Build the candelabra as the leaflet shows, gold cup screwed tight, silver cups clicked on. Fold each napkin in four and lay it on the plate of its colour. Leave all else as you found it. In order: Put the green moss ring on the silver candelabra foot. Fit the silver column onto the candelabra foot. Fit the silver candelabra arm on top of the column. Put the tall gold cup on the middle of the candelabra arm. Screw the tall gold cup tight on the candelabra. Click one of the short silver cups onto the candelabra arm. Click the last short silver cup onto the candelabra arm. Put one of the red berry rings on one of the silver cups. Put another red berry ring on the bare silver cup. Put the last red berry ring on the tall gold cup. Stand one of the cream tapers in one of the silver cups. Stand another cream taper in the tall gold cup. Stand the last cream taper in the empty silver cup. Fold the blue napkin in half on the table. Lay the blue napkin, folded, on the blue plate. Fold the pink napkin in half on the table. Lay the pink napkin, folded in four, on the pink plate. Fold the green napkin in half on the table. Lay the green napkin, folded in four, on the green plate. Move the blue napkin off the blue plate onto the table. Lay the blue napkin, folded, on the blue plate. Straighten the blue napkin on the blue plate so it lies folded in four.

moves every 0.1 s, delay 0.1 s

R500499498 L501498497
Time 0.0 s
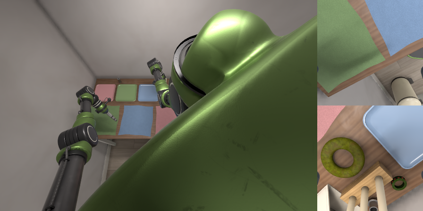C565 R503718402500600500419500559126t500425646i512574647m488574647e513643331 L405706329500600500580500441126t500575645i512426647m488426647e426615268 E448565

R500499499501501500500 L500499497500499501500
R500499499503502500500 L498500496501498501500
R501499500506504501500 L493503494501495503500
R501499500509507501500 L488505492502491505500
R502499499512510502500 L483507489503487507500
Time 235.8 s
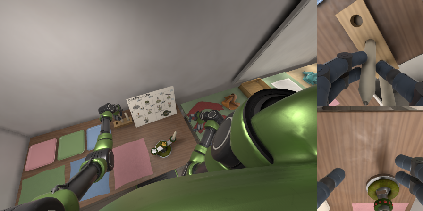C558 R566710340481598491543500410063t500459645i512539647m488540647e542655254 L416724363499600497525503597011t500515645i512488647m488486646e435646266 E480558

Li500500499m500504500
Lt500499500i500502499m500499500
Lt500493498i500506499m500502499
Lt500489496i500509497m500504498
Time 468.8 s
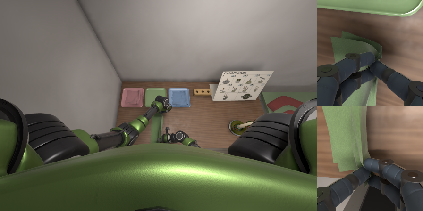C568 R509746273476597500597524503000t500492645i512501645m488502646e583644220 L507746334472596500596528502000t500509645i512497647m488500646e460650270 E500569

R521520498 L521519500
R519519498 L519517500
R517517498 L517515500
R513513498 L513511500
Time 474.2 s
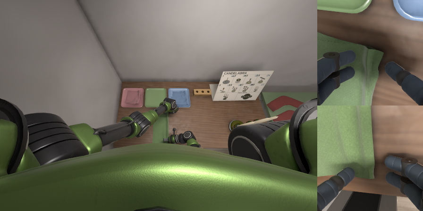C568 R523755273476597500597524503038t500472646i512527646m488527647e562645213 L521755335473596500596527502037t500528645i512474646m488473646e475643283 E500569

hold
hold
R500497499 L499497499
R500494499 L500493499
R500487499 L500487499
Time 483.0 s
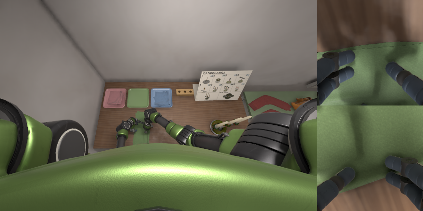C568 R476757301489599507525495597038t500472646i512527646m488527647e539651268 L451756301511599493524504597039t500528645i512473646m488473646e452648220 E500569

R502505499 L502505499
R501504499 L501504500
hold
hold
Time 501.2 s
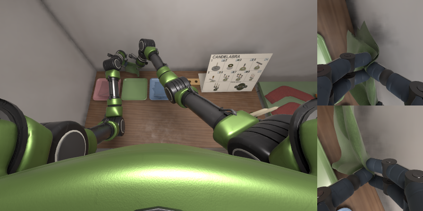C568 R461679407471581551528457585000t500494643i512504644m488504645e522618317 L436673406494587549529454584000t500504641i512493644m488494644e443649279 E500569

L500498501
hold
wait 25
R503501498 L500500499
R503502498 L501502499
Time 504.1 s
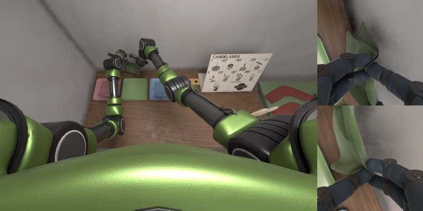C568 R461679408471581551529456585000t500494643i512504644m488504645e522616318 L436673407494587550529454584000t500504641i512493644m488494644e443648280 E500569

R505506499 L502506499501500500500
R506509499501500500500 L503509499
R507512499 L505513499501500500500
R507514497 L505515498
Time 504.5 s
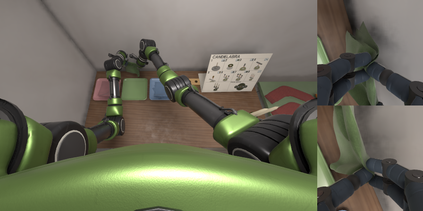C568 R461680408471581551529456585000t500494643i512504644m488504645e523616318 L437675407494586550530454583000t500504641i512493644m488494644e444648279 E500569

R507514494 L504516495
R505512490500500499500 L503515490
R503509486499500499500 L501512486499500500500
R501506483 L499509483499500499500
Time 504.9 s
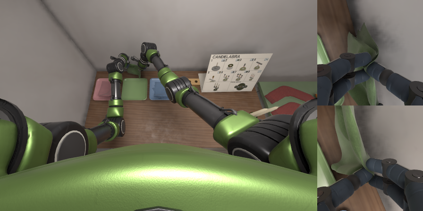C568 R463685407471580552528456585000t500494643i512504644m488504645e523618317 L438680407494586550529453583000t500504641i512493644m488494644e444649278 E500569

R500505481498500499500 L498507482498500499500
R499505481497501498500 L498507481498500498500
R499505480497501498500 L497507481497500498500
R498505480497500498500 L497507480497500498500
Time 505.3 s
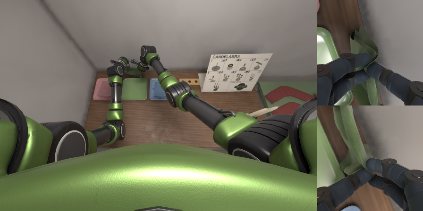C568 R463687402472582550528457586000t500494643i512504644m488504645e524622313 L438683402495587549529454584000t500504641i512493644m488494644e444650273 E500569

R498505480497500498500 L497507480497500498500
R499505481497500498500 L497507480497500498500
R499505481497500498500 L498507481497500498500
R499506481497500498500 L498508481497500498500
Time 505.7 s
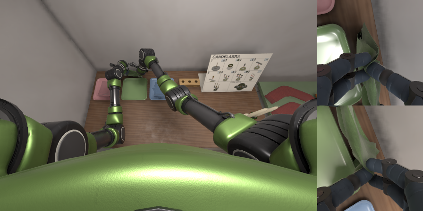C568 R462689396474584548527459587000t500494643i512504644m488504645e524625310 L437686396497589546528456585000t500504641i512493644m488494644e444651269 E500569

R499508481497500498500 L498508481497500499500
R500508483497500499500 L498509482497500499500
R500507484497500499500 L499508483497500499500
R501507485 L500508485
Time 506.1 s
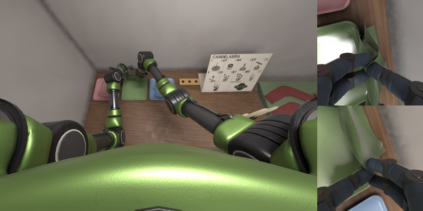C568 R461692391476586545526461588000t500494643i512504644m488504645e524628307 L436689390499590543527459587000t500504641i512493644m488494644e444652265 E500569

R501505488 L500506488498500499500
R501503492499500499500 L500503492
R500501495 L500501495
hold
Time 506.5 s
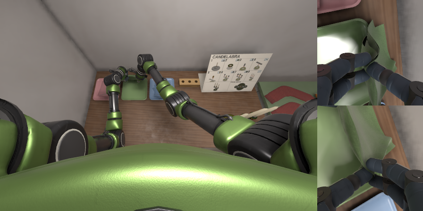C568 R461694387477587543526463589000t500494643i512504645m488504645e524630305 L436691386500591541527460588000t500504641i512493644m488494644e445653262 E500569

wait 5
Rt500522487i500484491m500482491
Rt500517491i500488494m500486493
Rt500511495i500492496m500491496
Rt500510496i500493497m500492497
Rt500510495
hold
Rt500511495m500491496
hold
hold
hold
hold
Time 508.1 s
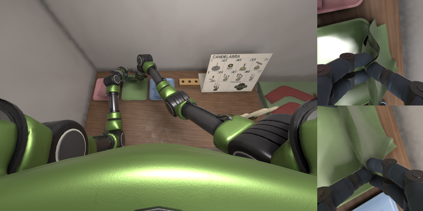C568 R461694386477588543526463589000t500494643i512504645m488505645e524630305 L436691386500591541527461588000t500504641i512493644m488494644e445653262 E500569

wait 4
R502500498 L500500498
R502501496 L500502496
R502504493499500500500 L501505493499500499500
R501507489498501499500t500512494i500491496m500489495 L501508490
R501509486t500515492i500488494m500487494 L501510487498501499500
R501511484498500499500t500518489i500486492m500485492 L501513485498501499500
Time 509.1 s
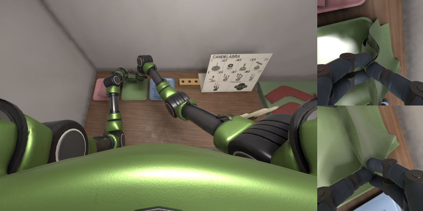C568 R461695385478588542526464590000t500494643i512504645m488505645e524630304 L436693384501592540526461588000t500504641i512493644m488494644e445653260 E500569

R502512484498500499500t500513493i500490495m500489495 L501514484497500498500
R502512483497500498500t500511495i500492496m500491496 L500515483497500498500
R502512483 L500514482
R501511482497500498500 L501513482498500499500
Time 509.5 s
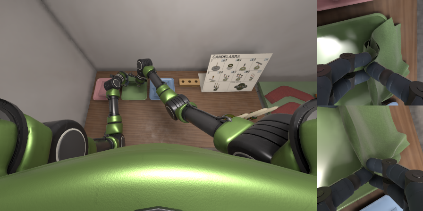C568 R462699380479589540526466590000t500494643i512504645m488504645e525633301 L437698379503593537526463589000t500504641i512493644m488494644e445653257 E500569

R501511482t500514493i500490495m500488495 L501513482498500499500
R502511481497500499500t500517491i500487494m500486493 L501513482497500499500
R502511481498500499500t500512494i500491496m500490495 L501512481497500499500
R502510481498500499500t500511495i500492496m500491496 L501511480497500499500
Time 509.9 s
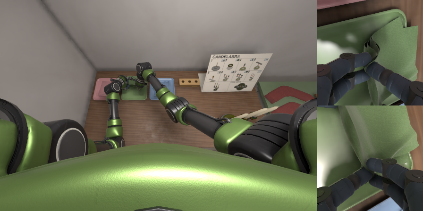C568 R462703374481591537525468591000t500494643i512504645m488504645e525635299 L437702374504593535526465590000t500504641i512493644m488494644e446654253 E500569

R502508479498500499500t500514493i500489495m500488495 L501509480498500499500
R502506478498500499500t500511495i500492496m500490496 L501508479498500499500
R501505478498500499500t500514493i500489495m500488495 L501506478498500499500
R501504478498500499500i500490495 L501505478498500499500
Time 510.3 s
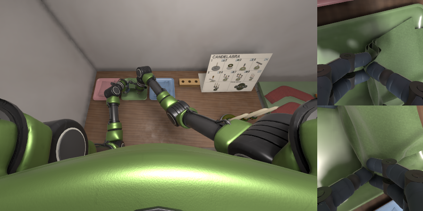C568 R462706368482592535525470592000t500494643i512504645m488504646e526637295 L437706367506594532525467591000t500504641i512493644m488494644e447654248 E500569

R502503480498501499500i500489494m500488494 L501504479498501499500
R502503481498501499500t500511495i500492496m500490496 L501504481
R502502485 L501502485
R501501489t500514492i500489494m500488494 L501501490499500500500
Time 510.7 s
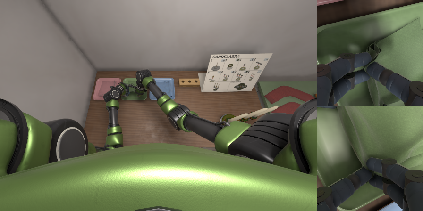C568 R463708362484593533525471592000t500494644i512504645m488504646e528640291 L437708361507595531525469591000t500504641i512493644m488494644e448653243 E500569

R501500494t500512494i500491496m500490495
Rt500515492i500489494m500488494
Rt500511495i500492496m500490496
hold
hold
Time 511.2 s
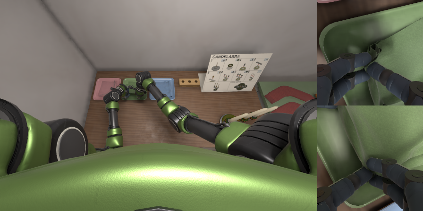C568 R463708359484593532525472593000t500494644i512504645m488504646e528641289 L438708358507595530525470592000t500504641i512493644m488494644e449653242 E500569

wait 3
R502499499
hold
hold
R501499499t500513493i500490495m500489494
Rt500516491i500488494m500486493
Rt500519489i500485492m500484492
Rt500516491i500488494m500487493 L500499498t500481488i500517491m500516492
R501499498t500503497i500500498m500499498 Lt500495496i500505497m500503497
Rt500488501i500513501m500513501 Lt500512503i500490502m500489502
Rt500482502i500518501m500518501 Lt500519504i500485502m500484502
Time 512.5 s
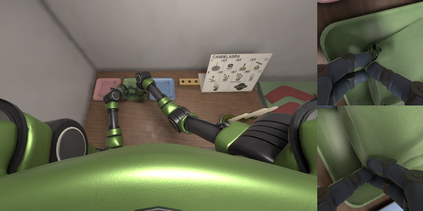C568 R463708359484593532525472593000t500494643i512505645m488505645e529641289 L438708358507595530525470592000t500505641i512492644m488493644e449653241 E500569

Rt500481503i500519502m500519502 Lt500521505i500483503m500482503
Rt500490502i500511501m500511501 Lt500512502i500490501m500490501
Ri500504500m500504500 Lt500504501m500496501
Li500500499
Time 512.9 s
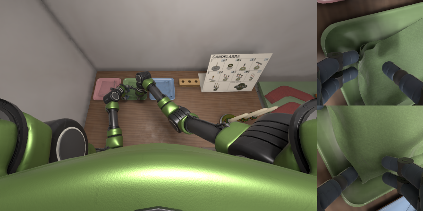C568 R463708359484593532525472593030t500476646i512523647m488523647e529641289 L437708358507595530525470592031t500525646i512477647m488477646e449653241 E500569

Ri500499500 L501499498t500499500i500501500
R501499497 L501499497m500501500
R501498496 L501499496
R501498494 L501498495
R501498494 L501498494
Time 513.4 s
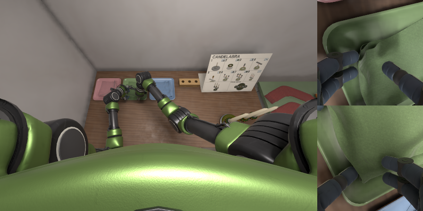C568 R463708358484593533525472593030t500476646i512523647m488523646e529642288 L438708357507595530525470592030t500524646i512478647m488477647e449653241 E500569

R501498493 L501498494
R501498494 L500498494
R500498494 L500498494
R500498494 L500498493
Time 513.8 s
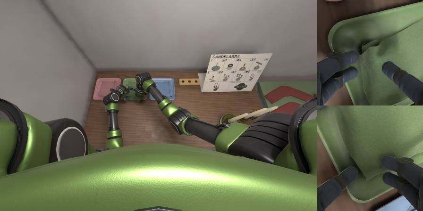C568 R463708356484593533525472593030t500476646i512522647m488523646e530642287 L438708356507595530525469592029t500524646i512478647m488477647e449653239 E500569

R500498494 L501498494
R501498495 L501498495
R501499496
L501499498
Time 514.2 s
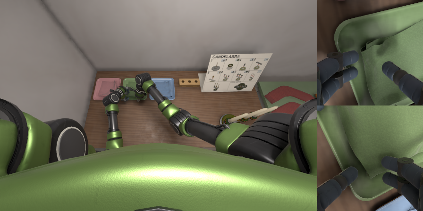C568 R463707355484593533525472593030t500476646i512522647m488523646e530643286 L438707354507595530525470592029t500524646i512478647m488477647e450653238 E500569

hold
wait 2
R501496499 L501496499
R501490499e499493501 L501490499e500493500
R501483499e499484501 L500483499e500485500
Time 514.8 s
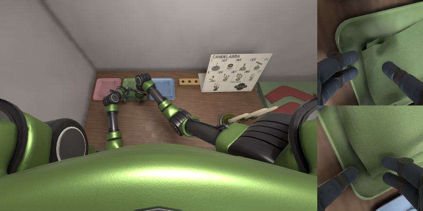C568 R463707354484593532525472593030t500476646i512522647m488523646e530643285 L438707354507595530525470592029t500524646i512478647m488477647e450653237 E500569

R500476499e499476502 L500476499e500477501
R500470499e499473501 L500470499e500473501
R501465499e499472501 L501465499e500472500
R501466499e500471501 L501466499e500472500
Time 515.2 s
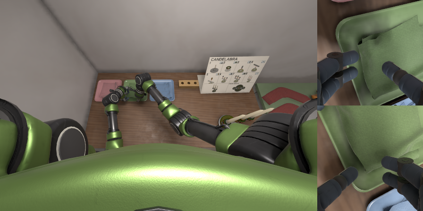C568 R463706354484593532525472593030t500476646i512522647m488523646e530644285 L437706354507595530525470592029t500524646i512478647m488477647e450654237 E500569

R501469499e500471501 L501469499e500472500
R501471499e499471502 L501471499e500472501
R501472499e499471502 L501471499e500472501
R501471499e499471501 L501471499e500472501
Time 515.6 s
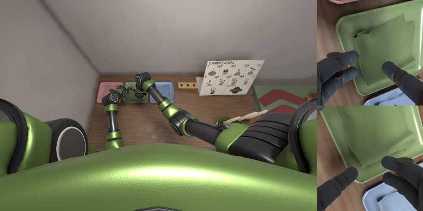C568 R463705354484593532525472593030t500476646i512522647m488523646e530645285 L438705354507595530525470592029t500524646i512478647m488477647e450654237 E500569

R501471499e499471501 L501471499e500472501
R501470499e499471501 L501471499e500472501
R501471499e499471501 L501471499e500472501
R501471499e499471502 L500471499e500472501
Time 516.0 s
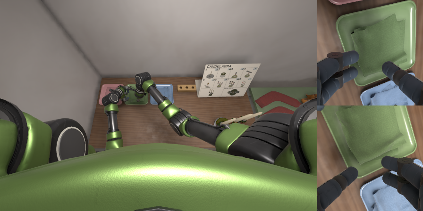C568 R463705354484593532525472593030t500476646i512522647m488523646e530645285 L438705354507595530525470592029t500524646i512478647m488477647e450654237 E500569

R501472499e499471502 L500471499e500472501
R501471499e499471502 L500471499e500472501
R501472499e499471502 L501472499e500472501
R501476499e499471502 L501476499e500472501
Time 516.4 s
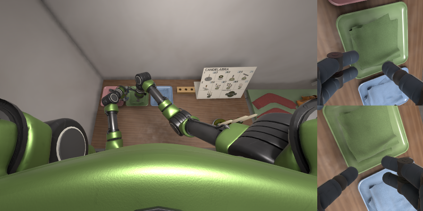C568 R463705354484593532525472593030t500476646i512522647m488523646e530645285 L437705354507595530525470592029t500524646i512478647m488477647e450654237 E500569

R501482499e499476502 L501482499e500477501
hold
hold
hold
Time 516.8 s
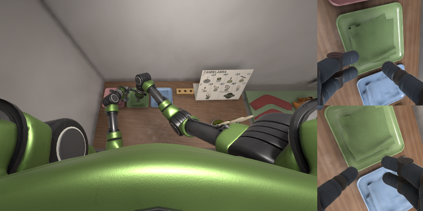C568 R463707354484593532525472593030t500476646i512522647m488523646e530644285 L438707354507595530525470592029t500524646i512478647m488477647e450653237 E500569

hold
R501498501499501500500
R502497503499503501500
R504496507498506501500
R507494511497510501500
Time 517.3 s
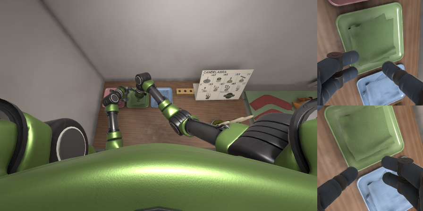C568 R463707355484593532526473593030t500476646i512522647m488523646e530643286 L438707354507595530525470592029t500524646i512478647m488477647e450653237 E500569

R509493515496513502500
R510492519496516502500
R510491520495517502500
R511491521495517502500
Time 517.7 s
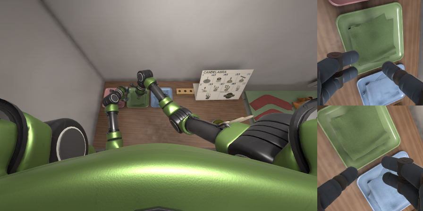C568 R465705360487594530539477589030t500476646i512522647m488523646e530642289 L438707354507595530525470592029t500524646i512478647m488477647e450653237 E500569

R511491520495517502500
R511491520495518503500
R510492519495518502500 L503498499499500500500
R509492519495518503500 L506496499498501500500
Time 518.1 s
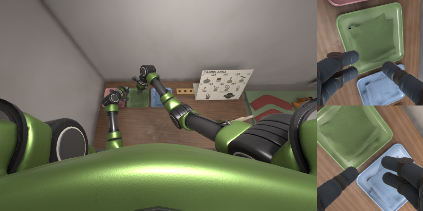C568 R469702366491596526556483581030t500476646i512522647m488523646e530640293 L438707354507595530525470592029t500524646i512478647m488477647e450653237 E500569

R509492518495517502500 L511492498497503501500
R509493517495517502500 L516489498495505502500
R509492516496517502500 L522486498493506503500
R508493515496518501500 L526484498492507504500
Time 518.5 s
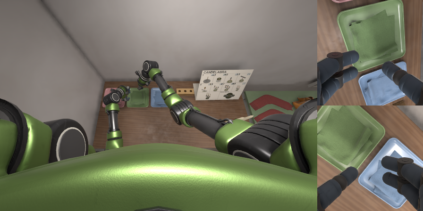C568 R471700372493597523570488571030t500476646i512522647m488523646e531637298 L440706353507596527527472592029t500524646i512478647m488477647e449653238 E500569

R507493515495518501500 L529484498491507504500
R507493515495518501500 L530485499492507504500
R507493515495518501500 L531487501492507503500
R506494514495518500500 L532489502493507503500
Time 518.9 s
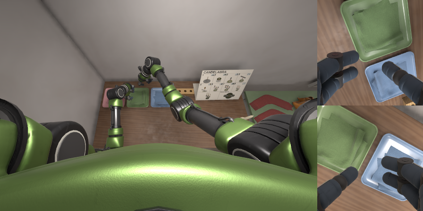C568 R473698377496598518583493556030t500476646i512522647m488523646e531635301 L448701353505598518535482592029t500524646i512478647m488477647e447653241 E500569

R505494513495517500500 L532490503493507503500
R505494512496517500500 L532491503494507503500
R505494511496517500500 L532492503494507502500
R505494512496518501500 L532493503494506502500
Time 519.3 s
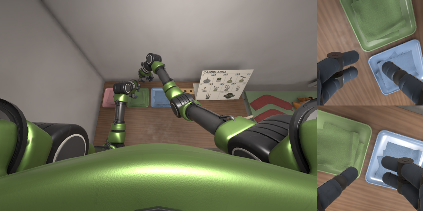C568 R475697383499599512593496536030t500476646i512522647m488523646e530632305 L459697354502600509544491589029t500524646i512478647m488477647e447654248 E500569

R505494511496517501500 L530493503495506502500
R505496509496515500500 L527494503496505502500
R503496507497511500500 L521495502497504501500
R502497504498507500500 L515496501498503501500
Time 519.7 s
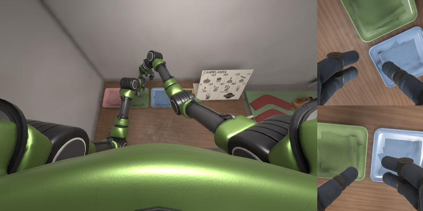C568 R476695386501600507598498518030t500476646i512522647m488523646e530630307 L468695355500600502550498587029t500524646i512478647m488477647e447653254 E500569

R502498501499504500500
hold
hold
hold
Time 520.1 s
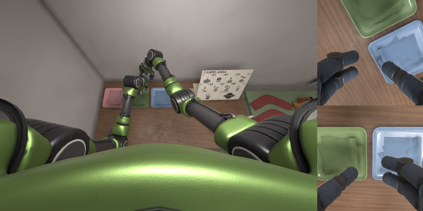C568 R477695388502600505599498512030t500476646i512522647m488523646e530629308 L472695356499600501552500585029t500524646i512478647m488477647e448653256 E500569

B500499500
B500490500
B500475500
B500462501
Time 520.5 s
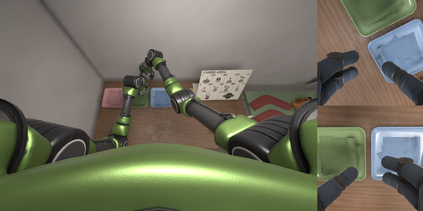C568 R478695388502600505599497511030t500476646i512522647m488523646e531629308 L473695356500600501552500585029t500524646i512478647m488477647e449653257 E500569

B500458501
B501462501
B501475500
hold
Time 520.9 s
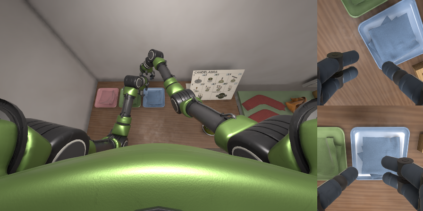C568 R476694388501600505599499511030t500476646i512522647m488523646e526630308 L471694356498600501552500585029t500524646i512478647m488477647e443653257 E500569

hold
hold
hold
hold
